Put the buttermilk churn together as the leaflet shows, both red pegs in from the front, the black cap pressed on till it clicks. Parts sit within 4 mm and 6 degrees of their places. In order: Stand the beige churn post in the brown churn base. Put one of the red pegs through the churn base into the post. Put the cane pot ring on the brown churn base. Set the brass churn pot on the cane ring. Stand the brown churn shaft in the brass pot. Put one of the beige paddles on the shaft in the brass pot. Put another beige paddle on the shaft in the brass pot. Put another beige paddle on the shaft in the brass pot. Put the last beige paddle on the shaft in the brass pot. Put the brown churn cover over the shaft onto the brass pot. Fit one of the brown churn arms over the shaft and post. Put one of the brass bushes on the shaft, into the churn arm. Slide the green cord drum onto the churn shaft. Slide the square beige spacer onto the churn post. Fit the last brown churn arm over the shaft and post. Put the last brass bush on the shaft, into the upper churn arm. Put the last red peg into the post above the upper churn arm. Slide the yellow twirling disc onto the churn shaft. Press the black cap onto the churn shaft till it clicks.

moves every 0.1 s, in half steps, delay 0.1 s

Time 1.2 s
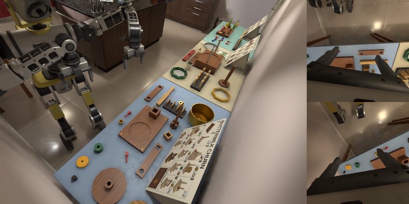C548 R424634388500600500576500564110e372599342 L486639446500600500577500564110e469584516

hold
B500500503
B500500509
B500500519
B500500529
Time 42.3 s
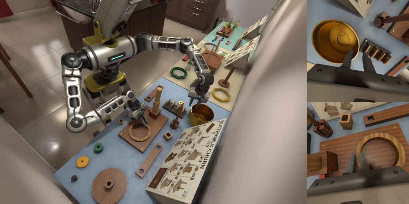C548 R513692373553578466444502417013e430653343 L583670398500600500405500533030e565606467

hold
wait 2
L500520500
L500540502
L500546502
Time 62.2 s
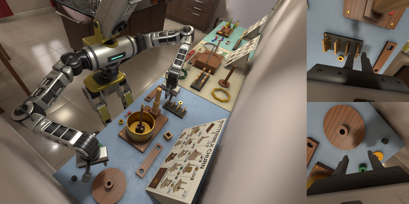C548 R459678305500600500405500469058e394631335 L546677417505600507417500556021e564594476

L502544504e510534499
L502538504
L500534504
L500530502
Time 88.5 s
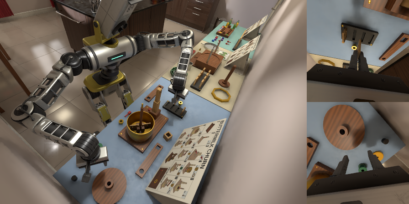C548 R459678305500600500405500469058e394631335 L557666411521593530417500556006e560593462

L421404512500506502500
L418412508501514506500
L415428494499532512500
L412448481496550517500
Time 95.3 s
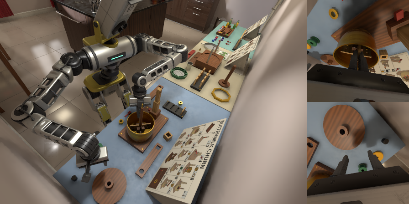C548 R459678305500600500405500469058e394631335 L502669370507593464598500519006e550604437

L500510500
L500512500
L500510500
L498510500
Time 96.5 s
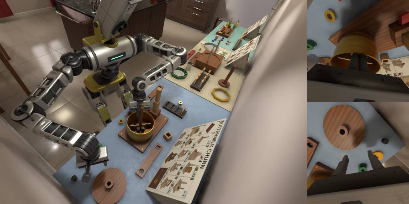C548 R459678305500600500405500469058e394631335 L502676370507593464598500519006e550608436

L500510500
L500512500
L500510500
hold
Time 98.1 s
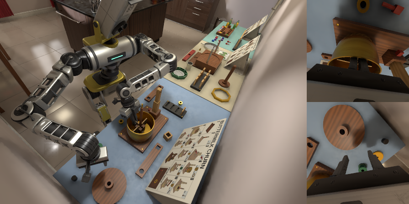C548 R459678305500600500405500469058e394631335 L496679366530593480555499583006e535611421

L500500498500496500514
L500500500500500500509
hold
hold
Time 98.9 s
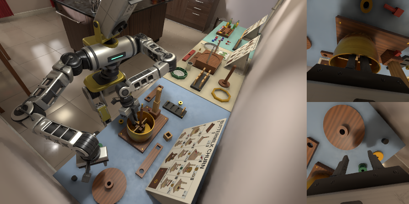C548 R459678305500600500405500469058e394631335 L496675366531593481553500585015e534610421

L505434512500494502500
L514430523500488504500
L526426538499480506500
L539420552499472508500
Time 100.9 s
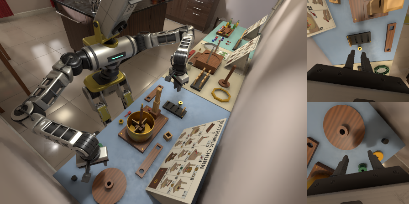C548 R459678305500600500405500469058e394630335 L554646405516598509445502583020e562591471

L559606484502462498500e507542473
L557602484504464498500
L553594485504468498500
L541574488502474498500
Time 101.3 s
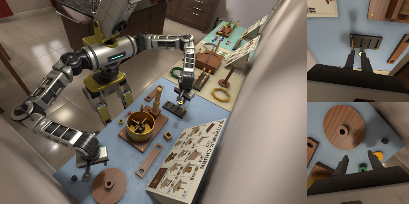C548 R459678305500600500405500469058e394630335 L566668402513598516424500565020e564601465

L527548491500482498500
L514522495
hold
hold
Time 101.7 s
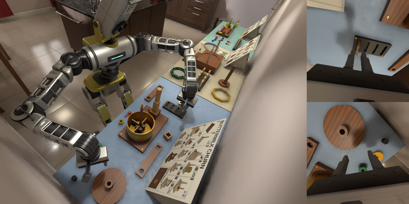C548 R459678305500600500405500469058e394630335 L572678401512598519417500556020e564607461

L500500500500500500500
L500500500
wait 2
L502518504
L505536506
L505542508
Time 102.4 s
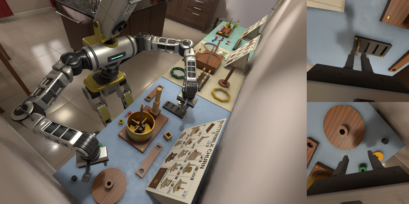C548 R459678305500600500405500469058e394630335 L572679401512598518417500556020e564608461

L503536508
L505532508
L505530506
L502518504
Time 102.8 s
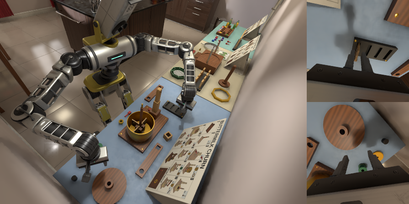C548 R459678305500600500405500469058e394630335 L573687402512597519417500556020e564612461

L500506502500500500480
hold
hold
hold
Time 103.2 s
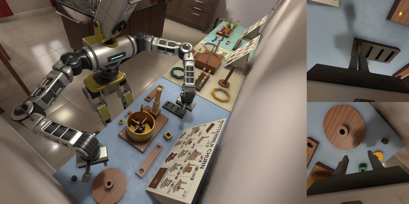C548 R459678305500600500405500469058e394630335 L573689403512598519417500556006e564613461

L500496500
L500474500
L498452498500498500500
L491440495498494500500
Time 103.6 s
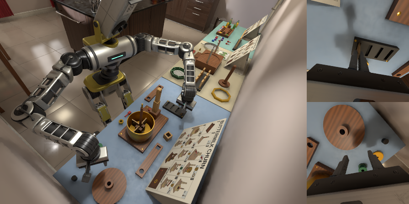C548 R459678305500600500405500469058e394630335 L573686403512597519417500556006e564612462

L485442487498488500500
L469450475498476500500e490474481
L452460463496464500500e485476467
L433458448494448501500
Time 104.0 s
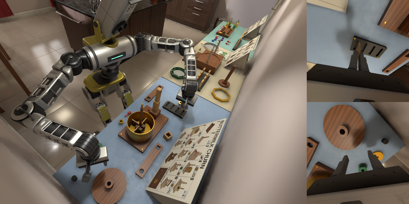C548 R459678305500600500405500469058e394630335 L568674399510598518410501544006e563606461

L419454436494436501500
L410454428494432503500
L406456427496430502500
L404460427498430502500
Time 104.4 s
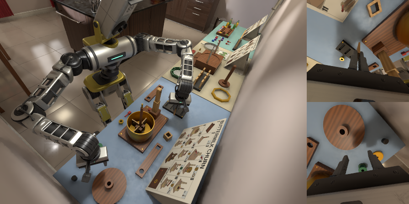C548 R459678305500600500405500469058e394631335 L550665385500599516400501498006e558602449

L404462425500430502500
L404464425500430504500
L406468427502430504500
L415472434504438504500
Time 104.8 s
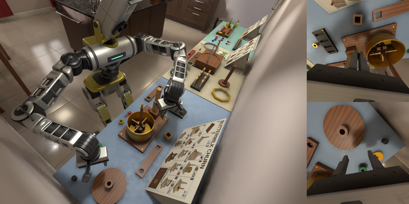C548 R459678305500600500405500469058e394631335 L530656369490598515415499448006e546600434

L426478443504446504500
L441498456504458502500
L456518466504468502500
L474542480502482502500
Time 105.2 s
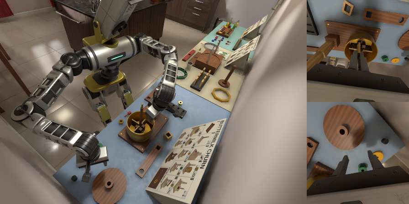C548 R459678305500600500405500469058e394631335 L515654357483598513439500421006e533600422

L489556493500492500500
L498556500
L500546500e504514500
L500526500
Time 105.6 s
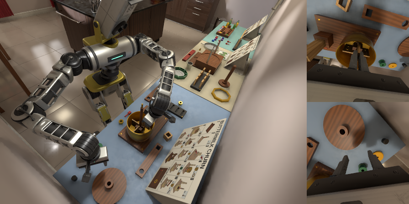C548 R459678305500600500405500469058e394631335 L512665356482597513444501417006e531606420

hold
hold
L500500500
L500500500
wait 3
Le494484501
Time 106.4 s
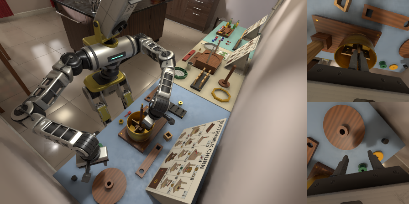C548 R459678305500600500405500469058e394630335 L512667355482597513444500417006e531607420

Le488474497
Le486472499
Le488478499
hold
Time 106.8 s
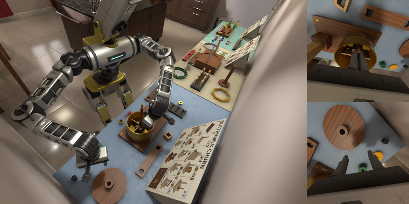C548 R459678305500600500405500469058e394631335 L512667355482598513444500417006e529602419

hold
hold
L498502500500502502500
L496504502500504502500
L496504502
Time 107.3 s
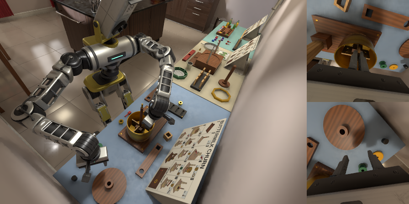C548 R459678305500600500405500469058e394630335 L512667355481597513444500417006e529601419

L498504500500502500500
hold
hold
hold
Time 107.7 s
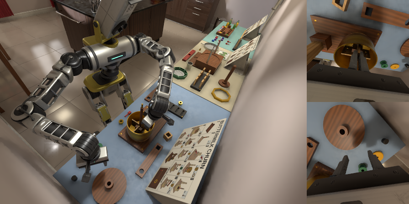C548 R459678305500600500405500469058e394630335 L512668356481597513442500418006e529602419

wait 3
L500500500498498498500
L500502500
L500504500
L500506500
L500508500
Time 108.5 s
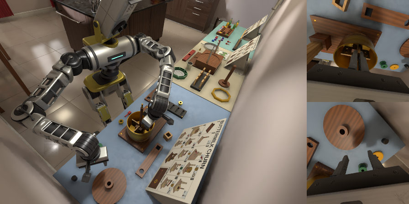C548 R459678305500600500405500469058e394630335 L511668356482598512443500418006e529601420

L500510500
L500510500
L500510500
L500512500
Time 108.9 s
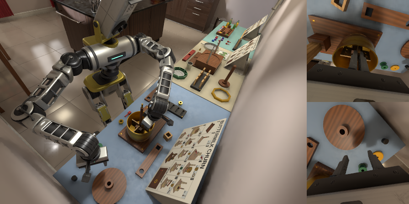C548 R459678305500600500405500469058e394630335 L511670356482598512443500418006e529602419

L500512500
L500510500
L500510500
L500512500
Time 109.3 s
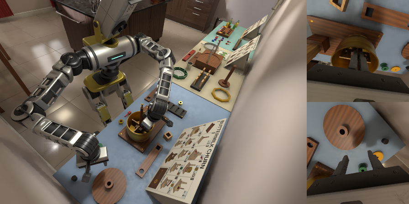C548 R459678305500600500405500469058e394630335 L511672356482598512443500418006e529604419

L500512500
L500510500
L500510500
L500510500
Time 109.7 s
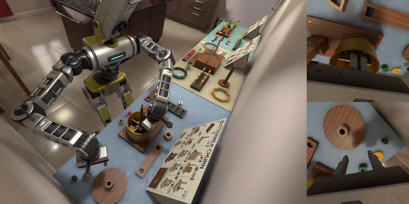C548 R459678305500600500405500469058e394630335 L511675356482598512443500418006e529605419

L500510500
L500510500
L500512500
L500512500
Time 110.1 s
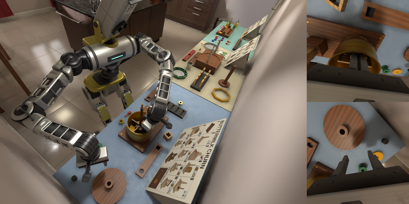C548 R459678305500600500405500469058e394630335 L512677356482598512443500418006e529606419

L500508500
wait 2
L500500500
L500500500500500500514
L500500500500500500508
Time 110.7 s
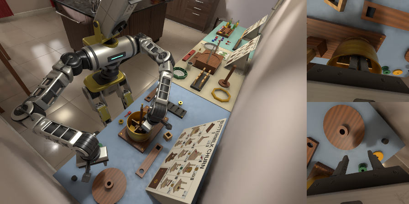C548 R459678305500600500405500469058e394630335 L512679356482598512443500418006e529607418

hold
hold
R502500498498500500500 L500494500
R509506493488502497500 L500476500
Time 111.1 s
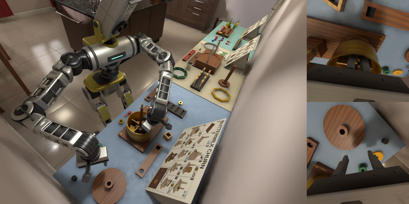C548 R459678305500600500405500469058e394630335 L511679356482598512443500418014e529607418

R519512488473506495500 L502456500
R528520479457508490500 L504442502
R537524472444510487500 L509436507
R541522472442510486500 L518434520e517452524
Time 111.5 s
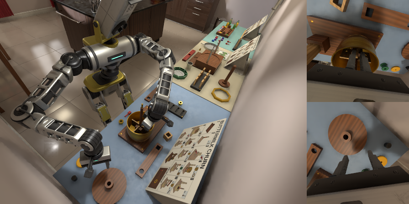C548 R462680302504598481404498472058e392632336 L512670356482598512443500418014e530603419

R542518474444508485500 L528436535
R530514481456506486500 L539436552
R521508490471504491500 L547434566500500500506
R512502495485502495500 L553436573496504500500
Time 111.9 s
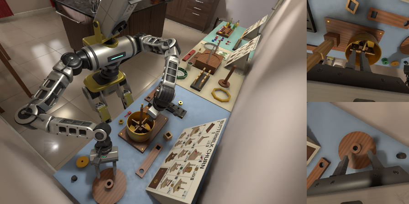C548 R470685297511583445402499479058e393636337 L518656363482598512443499418014e536592427

L558446577492508499521
L564464580483518494500
L566482580475526490513
L564504574469530489500e550488622
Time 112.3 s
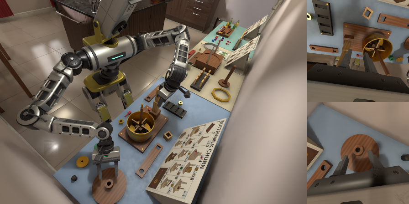C548 R472685296512579440402500480058e394637337 L530645380485599505438495422036e548582447

L559524567468532485503
L552544559468534483500
L547562552468534481500
L547580550468534477500
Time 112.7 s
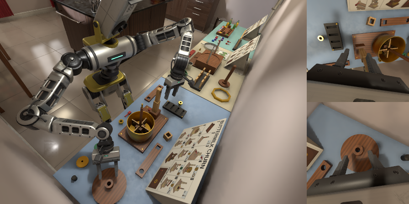C548 R472685297512579440402500480058e394637337 L543649394494599484420486442052e558583473

L545588548467536475500e526568596
L541586546469536475500e522592598
L538578542471530475500e511598595
L531560533478522478500e499576574
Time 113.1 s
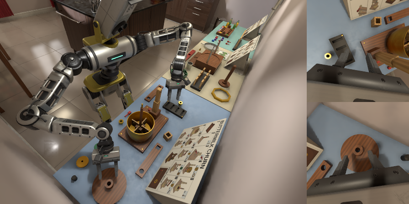C548 R472685296512579440402500480058e394637337 L552667405504592461406491468052e564598494

L522540522486516483500e495550549
L511518511493508491500
L504506504
hold
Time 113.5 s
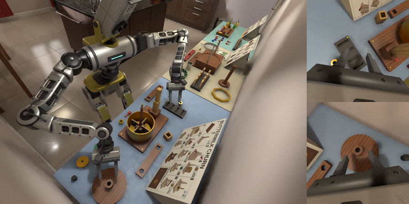C548 R472685296512579440402500480058e394637337 L557677410509586449402500481052e563610506

hold
R501516488498500500500
R502532478
R504536476500502500500 L500500500
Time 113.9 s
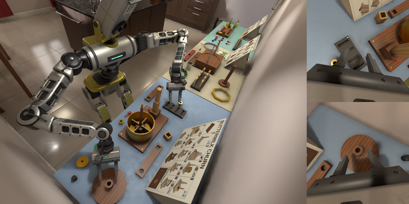C548 R472686295512579440402500480058e394637337 L557677410509586449402500481052e563610506

R504530478
R504528480
R502524482
R503514488
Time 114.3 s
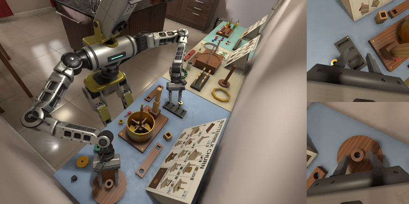C548 R473693290511579439402500481058e396640337 L557677410510586449402500481052e563610506

R502506496500500500460
R500500500500500500460
R498500500500500500460
hold
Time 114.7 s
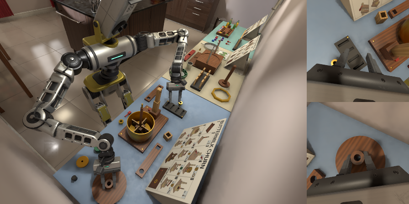C548 R473695289511579440402500481034e397641337 L557677410510586449402500481052e563610506

R500496500
R500474500
R502448502
R505428508500498500500
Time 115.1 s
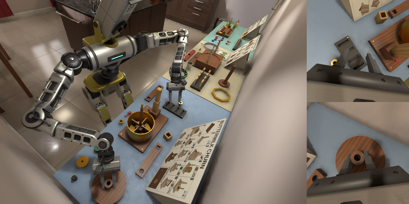C548 R473692289511579440402500481034e397640337 L557677410509586450402500481052e563610506

R508414517
R513406531500496500500
R520402544500492500500
R525398552500492500500e513464489
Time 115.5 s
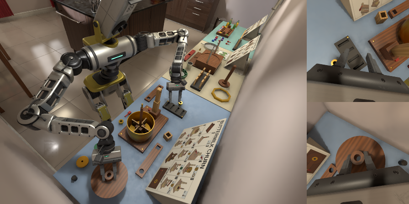C548 R475673294513579440402500478034e396635336 L557677410510586449402500481052e563610506

R526396556500492500500
R526396556500492500500
R526396556500492500500
R528396562500492500500
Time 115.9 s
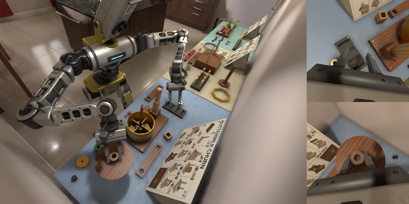C548 R480651306517579441404500472034e401628333 L557677410510586450402500481052e563610506

R531402567500492500500e547450491
R536414577500492500500e548426495 Le500498498
R541426586500490500500e546412501
R544440596500490500500e549402511
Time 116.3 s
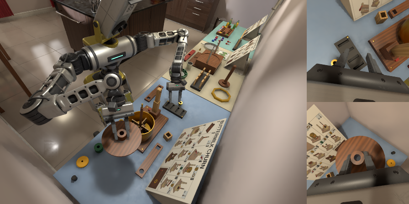C548 R487631321521579442406500466034e411616332 L557677410510586450402500481052e563610506

R546454602502492500500e554400521
R547462606500492500500e553400529
R546468604500492498500e552400541
R541472592500492498500e545412546
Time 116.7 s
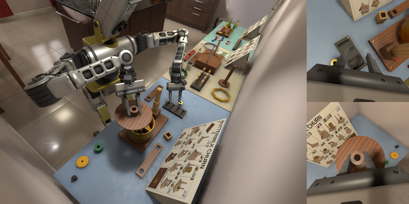C548 R497621343524578443408499460034e422595336 L557677410510586450402500481052e563610506

R534478577502494500500e539428544
R524494556502494500500e528450535
R518510536e520476520
R508526517
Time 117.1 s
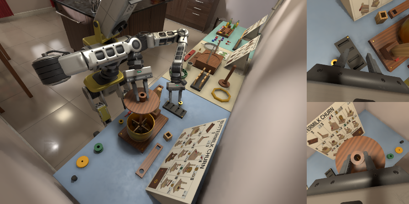C548 R503619358527579444410500457034e430579345 L557677410510586449402500481052e563610506

R503532506
R500522500
hold
hold
